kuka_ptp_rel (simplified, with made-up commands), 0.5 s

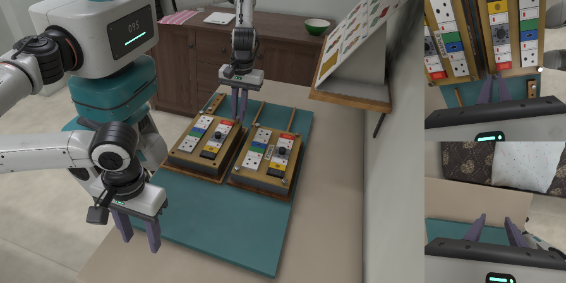R joints 80 79 -78 105 -91 92 -66, 409 -427 100, 0 0 -100, -100 -3 0, 56. L joints 101 27 -106 101 98 -78 -16, 440 94 89, 0 1 -100, -100 -3 0, 14. Torso joints 352. Base. Camera 683 -689 658, -30 71 -64, 92 39 0

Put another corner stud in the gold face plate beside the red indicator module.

L: PTP_REL {A1 -1.10, A2 -0.16, A3 -0.52, A4 -0.13, A5 -1.11, A6 0.83, A7 0.19}
L: GRIP(26.1)
